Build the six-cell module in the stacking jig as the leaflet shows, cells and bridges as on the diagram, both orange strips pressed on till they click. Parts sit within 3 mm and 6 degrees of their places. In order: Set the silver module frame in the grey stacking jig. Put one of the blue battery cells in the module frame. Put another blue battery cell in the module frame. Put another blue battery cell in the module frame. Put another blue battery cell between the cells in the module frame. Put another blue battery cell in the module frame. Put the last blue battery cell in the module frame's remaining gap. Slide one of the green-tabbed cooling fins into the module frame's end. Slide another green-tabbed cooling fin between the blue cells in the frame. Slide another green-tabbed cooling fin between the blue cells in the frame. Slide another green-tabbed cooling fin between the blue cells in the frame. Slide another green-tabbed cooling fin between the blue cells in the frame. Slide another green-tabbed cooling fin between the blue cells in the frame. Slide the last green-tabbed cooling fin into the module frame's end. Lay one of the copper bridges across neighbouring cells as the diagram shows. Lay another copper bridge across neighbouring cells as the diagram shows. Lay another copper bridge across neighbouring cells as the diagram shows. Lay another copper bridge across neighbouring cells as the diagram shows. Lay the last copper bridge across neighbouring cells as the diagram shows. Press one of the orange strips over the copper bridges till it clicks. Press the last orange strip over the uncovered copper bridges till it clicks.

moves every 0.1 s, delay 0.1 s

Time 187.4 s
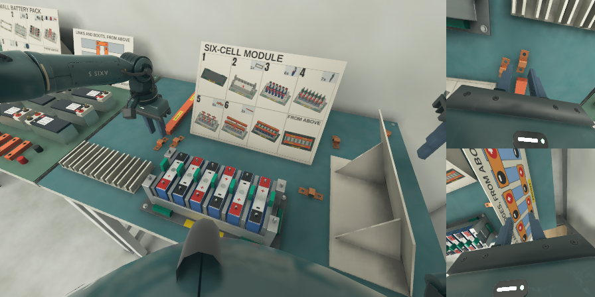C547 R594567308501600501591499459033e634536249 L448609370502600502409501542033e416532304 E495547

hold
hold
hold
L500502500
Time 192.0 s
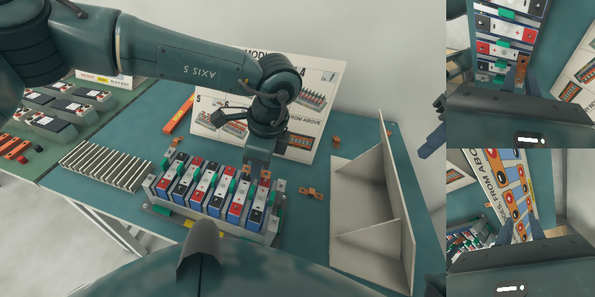C547 R594567308501600501591499459033e634536249 L519590317501600500534500594020e446517306 E495547

hold
hold
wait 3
L500502500500500499500
L500504501
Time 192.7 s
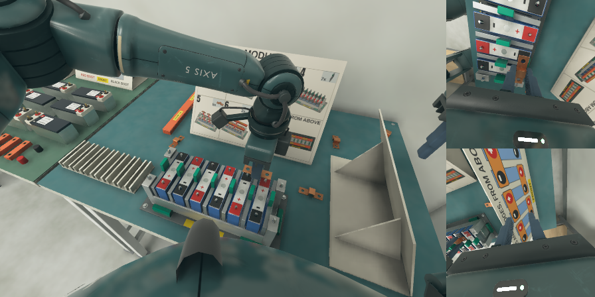C547 R594567308501600501591499459033e634536249 L520590316501600500535499594020e447517306 E495547

L500507501
L501509501500501499500
L501510501
L500510500
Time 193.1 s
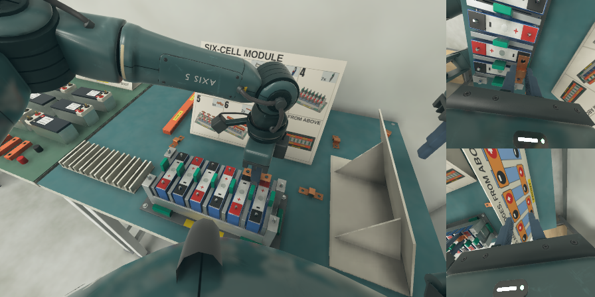C547 R594567308501600501591500459033e634536249 L520594317503600500535499594020e446519306 E495547

L500509500
L500507500
hold
L500501500
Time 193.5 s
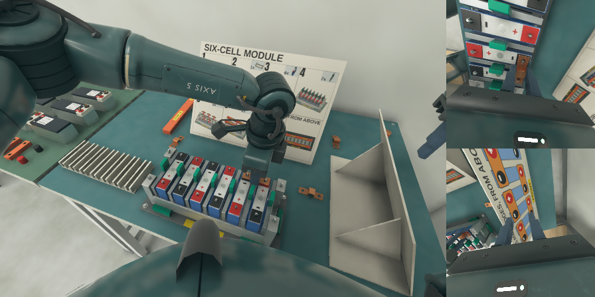C547 R594567308501600501591500459033e634536249 L520597317503600500535499594020e447521307 E495547

hold
hold
L500501500500500500510
hold
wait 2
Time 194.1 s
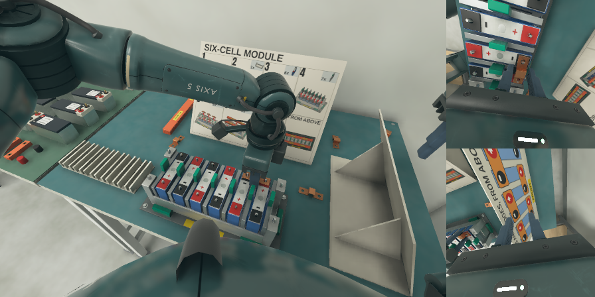C547 R594567308501600501591499459033e634536249 L520597317503600500535499594030e447521307 E495547

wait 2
L500497500
L500493500
L497488503500498500500
L492485507499494500508
L483488516499488500500
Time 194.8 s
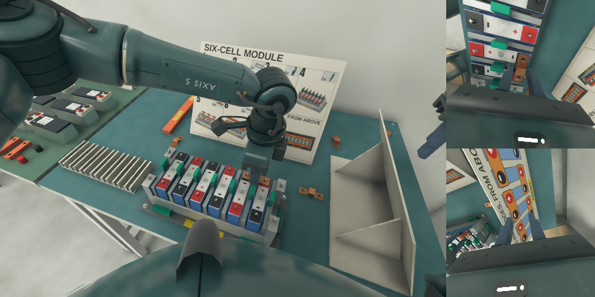C547 R594567308501600501591500459033e634536249 L519593318503600500533499594030e445518306 E495547

L474492525500482500500
L466496532500477500500
L461499535500474500500
L460501536500474500500e477497497
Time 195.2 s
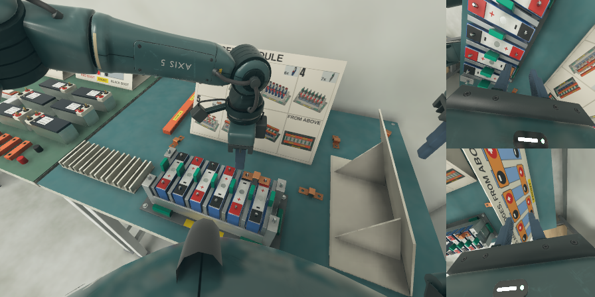C547 R594567308501600501591500459033e634536249 L506590330503600500504500600038e434518305 E495547

L461501536500474501500e481499497
L461500536500473501500e483503498
L460501537500473500500e485505499
L461504536500474500500
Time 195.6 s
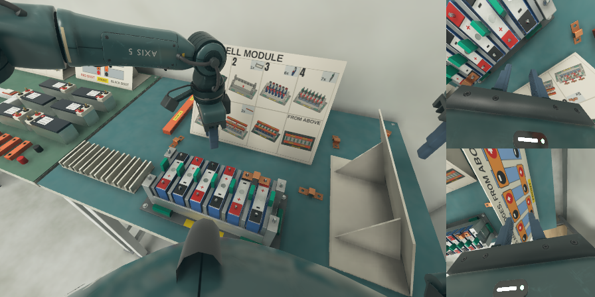C547 R594567308501600501591500459033e634536249 L491590344502600501468500595038e427518305 E495547

L463508534500475500500
L466516532500477501500
L469525529500479501500
L472532526500480500500
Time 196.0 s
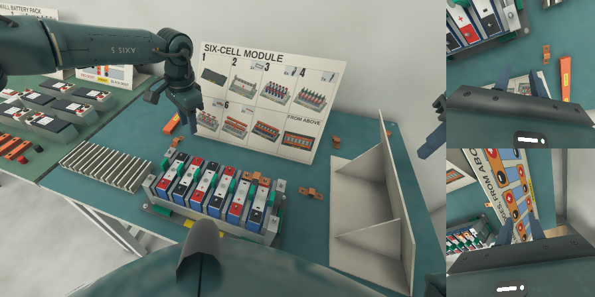C547 R594567308501600501591499459033e634537249 L473596361502600501431501573038e424525305 E495547

L474535524500482500500
L479530520500486501500
L485523515501490501500
L492513508501495500500
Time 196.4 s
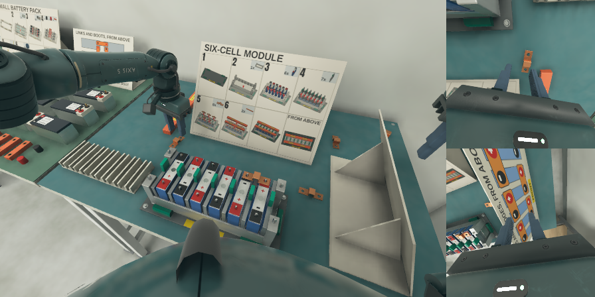C547 R594567308501600501591499459033e634536249 L462609371502600500415502553038e427535307 E495547

L497505503501498500500
hold
hold
hold
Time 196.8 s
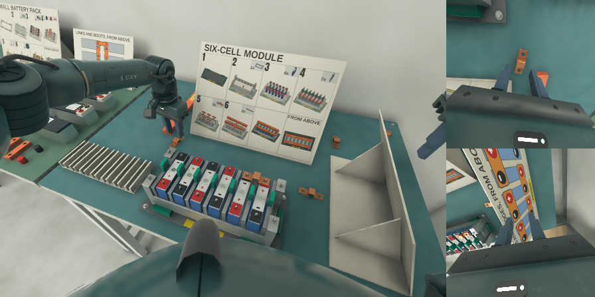C547 R594567308501600501591499459033e634537249 L461612372502600501414501550038e427536307 E495547

hold
L500502500
L500504499
L499509498
L499514498500499500500
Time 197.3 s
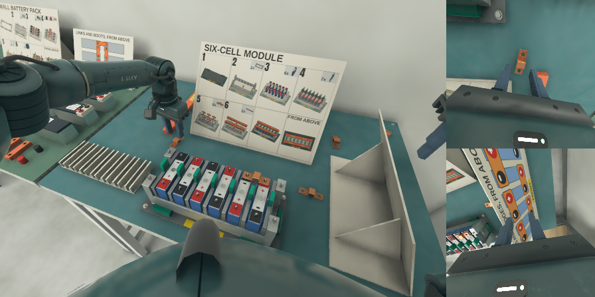C547 R594567308501600501591499459033e634537249 L461613372502600502414501550038e427537307 E495547

L500516499
L500515500
L500511500
L501507500
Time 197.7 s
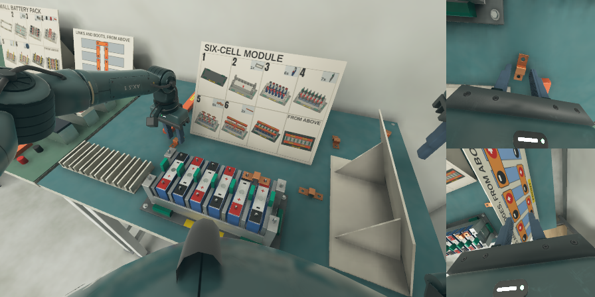C547 R594567308501600501591499459033e634536249 L460620372502600501413501550038e428541307 E495547

L501503500
L500501500
hold
L499500500500500500462
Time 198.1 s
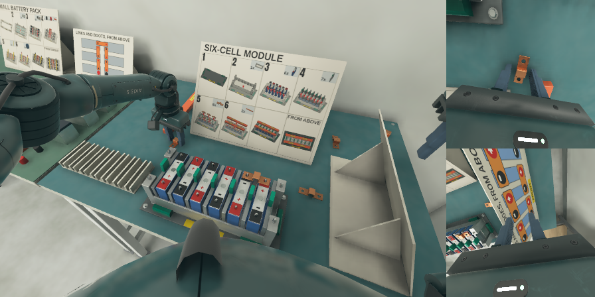C547 R594567308501600501591499459033e634537249 L461621372502600502413501550038e428542307 E495547

L500500500
hold
hold
hold
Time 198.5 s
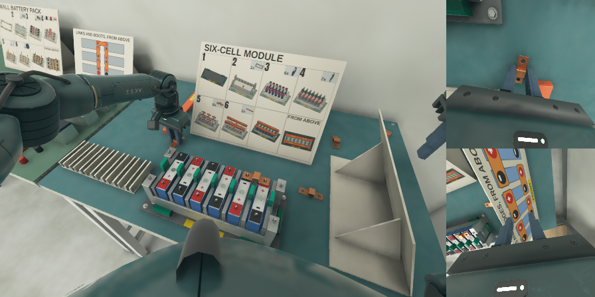C547 R594567308501600501591499459033e634537249 L460621372502600502413501550020e428542307 E495547

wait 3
L500498500
L500494500
L501486499
L502479497500502500500
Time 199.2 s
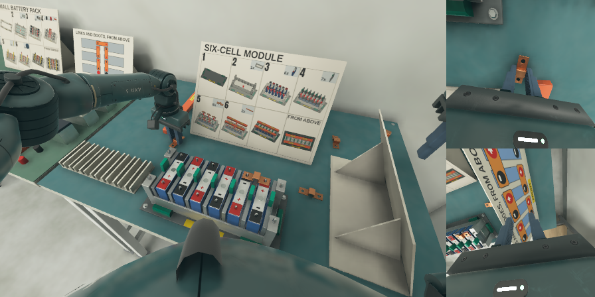C547 R594567308501600501591499459033e634536249 L460620372502600502413501550020e428541307 E495547

L505472493500506500500
L509466489499510500500
L514461484499514500500e492470495
L517460480500517500500
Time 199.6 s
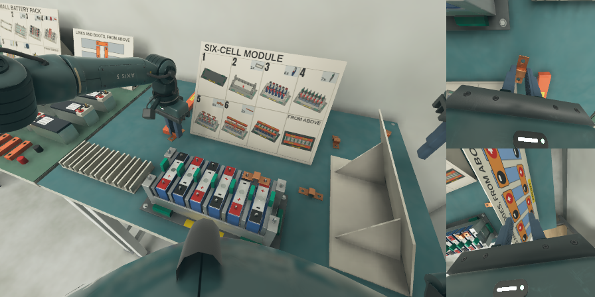C547 R594567308501600501591499459033e634536249 L464606368502600501420501559020e423529306 E495547

L519464477500520500500
L520471475499522500500
L523482473499524500500
L526491470500526500500
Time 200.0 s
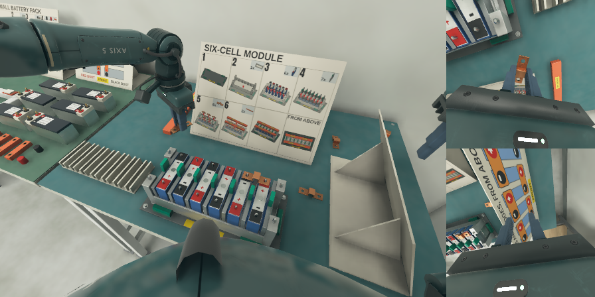C547 R594567308501600500591499459033e634537249 L472591357502600501442500582020e420520303 E495547

L527497467500528500500
L527499467499528500500
L528500467499528500500
L529500467500529500500
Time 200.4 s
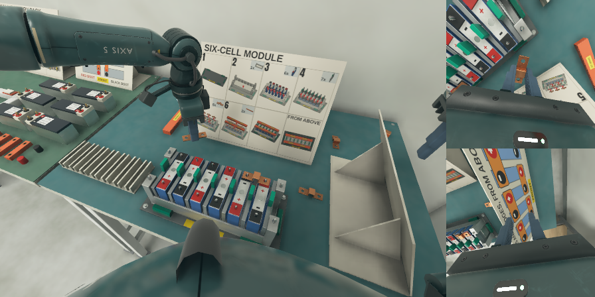C547 R594567308501600500591499459033e634537249 L484590343501600500482500598020e422518303 E495547

L528500468500528499500e510495501
L526500469499526499500
L520500475499521500500
L514500482500515500500
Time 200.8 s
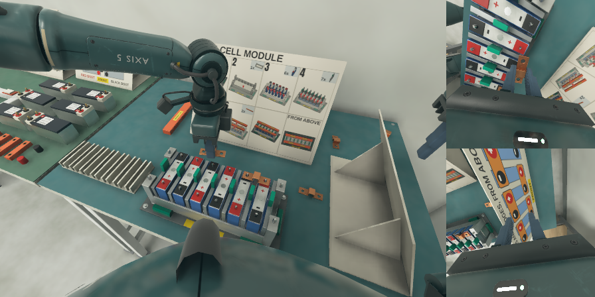C547 R594567308501600500591499459033e634537249 L495590330502600500519500598020e426516304 E495547

L508500490500509500500
L503500496
L501500499
hold
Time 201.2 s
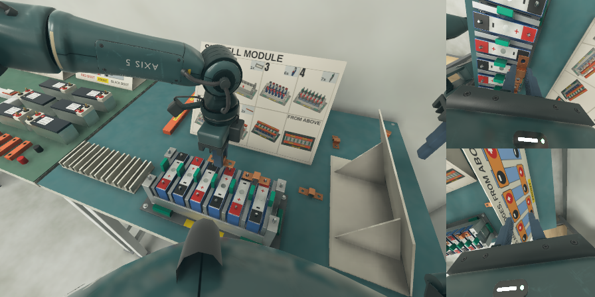C547 R594567308501600501591499459033e634536249 L499590325502600500534500594020e428516304 E495547

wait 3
L500501500
L499503500500501499500
L499507500
L499510500
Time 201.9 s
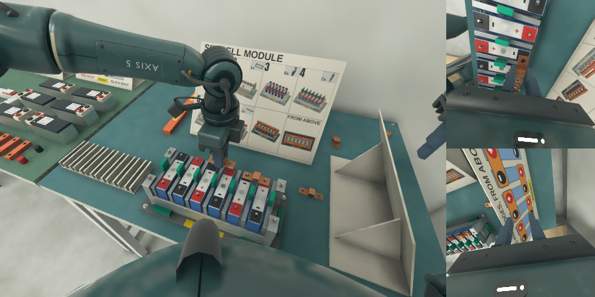C547 R594567308501600501591500459033e634536249 L499591325502600500534500594020e428517304 E495547

L500511500
L500511500
L500509500500500499500
L500506500
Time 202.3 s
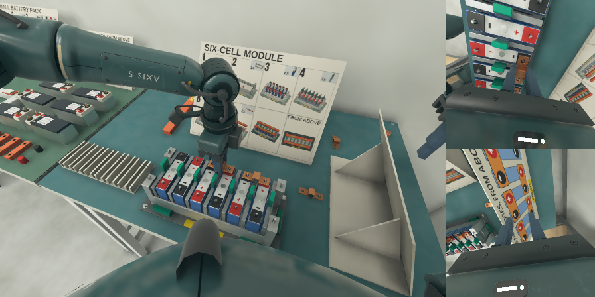C547 R594567308501600501591499459033e634536249 L499595325502600500535500594020e428519305 E495547

L500503500
hold
hold
L500502500500500500510
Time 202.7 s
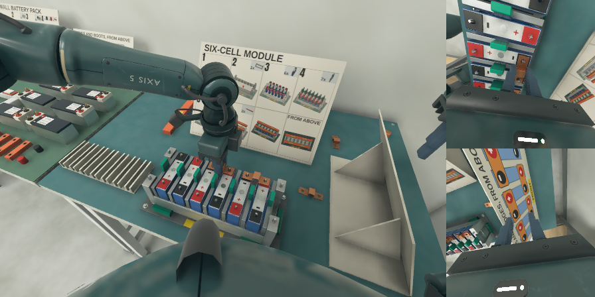C547 R594567308501600501591500459033e634537249 L499597325503600500535499594020e428520305 E495547

hold
hold
hold
L500500500
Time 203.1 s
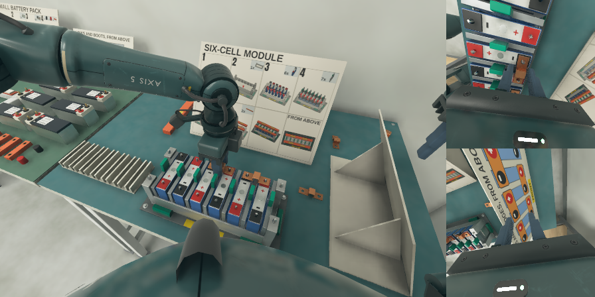C547 R594567308501600501591499459033e634537249 L499597325503600500535499594030e428520305 E495547

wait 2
R497500501500504500505 L500497500
R493500503500509500500 L499492500
R488500505500516500500 L496486499
R483500507500523500500 L491481498
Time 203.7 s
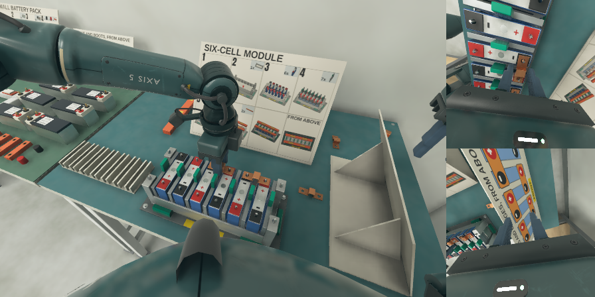C547 R592567309501600501587500450038e633536252 L498595324503600500535499594030e427518305 E495547

R479500509500528500500 L480477495
R477500509500530500500 L469476492
R476500509500530500500 L460477490
R477500509501531500500e494494522 L455481488e458488477
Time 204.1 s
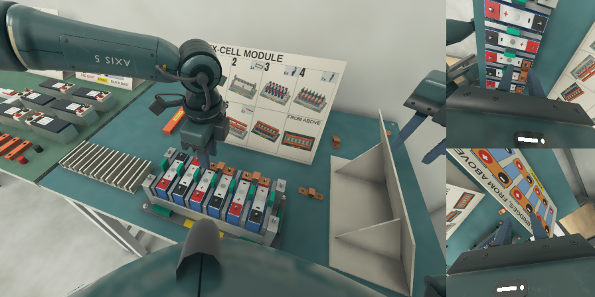C547 R583567312501600500558500419038e631535262 L488585322503600500535499594030e413513299 E495547

R477500510501531500500 L451487488e456492474
R477501509500530500500 L449493487e456499472
R479509509500528501500 L448498487e457504469
R481518508501526501500 L448500487
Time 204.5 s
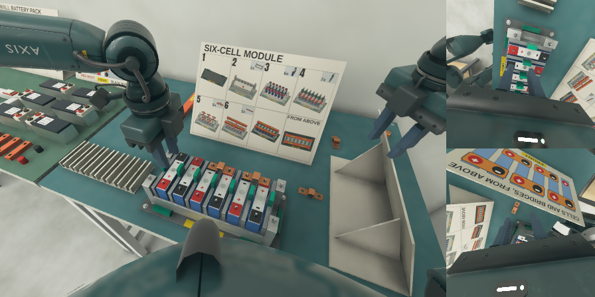C547 R574568316501600501521501402038e628533270 L469580317503600500535498594030e398511289 E495547

R485530506500521500500 L448500487
R488542505500517500500 L448501486
R489549505500514500500 L448501487500500502500
R490551504501513500500 L448500487e472514456
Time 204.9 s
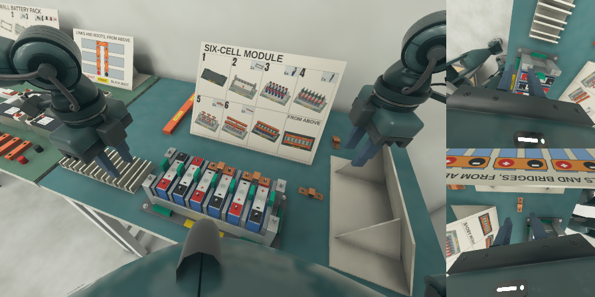C547 R566583320501600501485501401038e626537276 L443580310503600501535498594030e377518267 E495547

R491551504501513500500 L451500488e477514457
R491549504500513501500 L457500489
R492540504500510501500 L468501492
R495529502501507500500 L480501496
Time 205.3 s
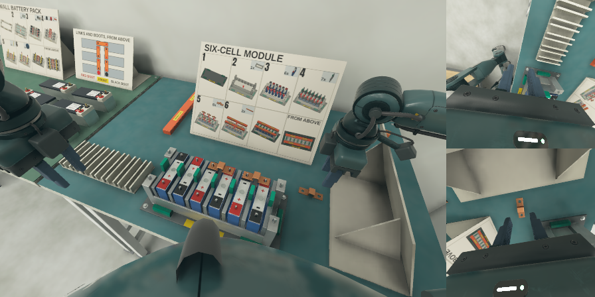C547 R562605322501600500466501406038e623543281 L423580305502600501535498594030e368525250 E495547

R497516501501504500500 L491500498
R499507501
hold
R500500500500500500500
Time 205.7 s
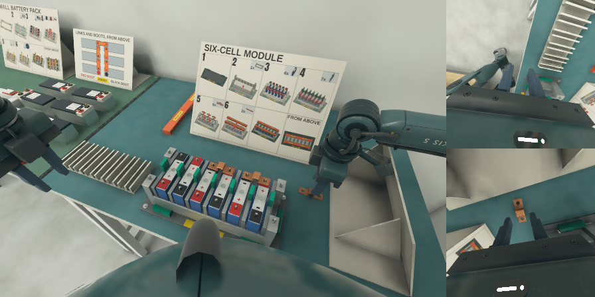C547 R561612322501600501461501408038e622545282 L419580304502600501535498594030e368526248 E495547

hold
hold
R500502500
R501505500
R501510500
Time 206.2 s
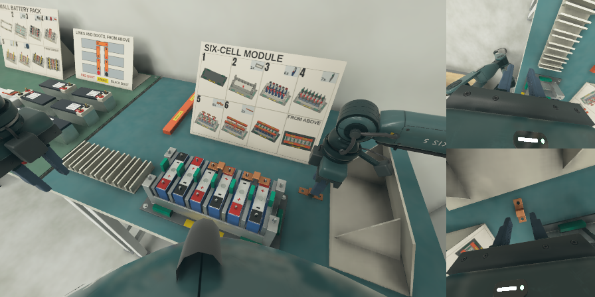C547 R561612322501600501461501408038e622545282 L419580305502600501535498594030e368526248 E495547

R501513501
R500515501e497501504
R500515500
R500511500
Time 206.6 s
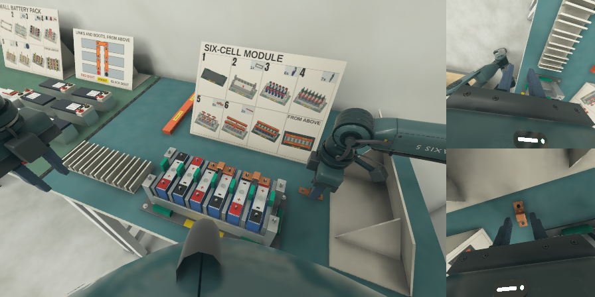C547 R561618322501600501461501408038e622546283 L419580305502600501535498594030e368526248 E495547

R500508500
R500504500
hold
R500500500
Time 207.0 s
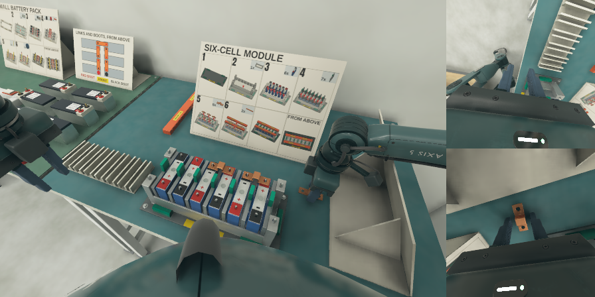C547 R561621322501600501461501408038e621547283 L419580305502600501535498594030e368526248 E495547

R500500500500500500462
hold
hold
hold
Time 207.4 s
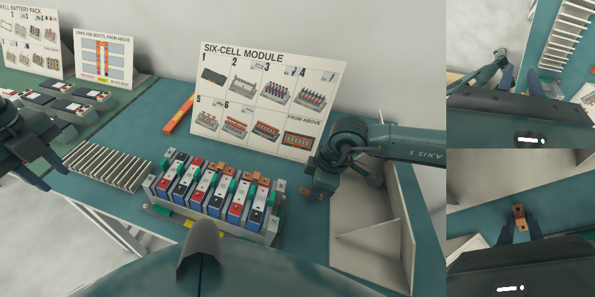C547 R561621322501600501461501408020e621547283 L419580305502600501535498594030e368526248 E495547

hold
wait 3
R500497500
R500493500
R498485500
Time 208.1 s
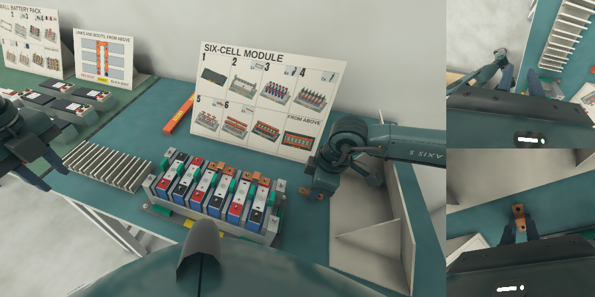C547 R561620322501600501461501408019e622546283 L419580305502600501535498594030e368526248 E495547

R495478501
R488470502
R481464502
R475461503500499500500
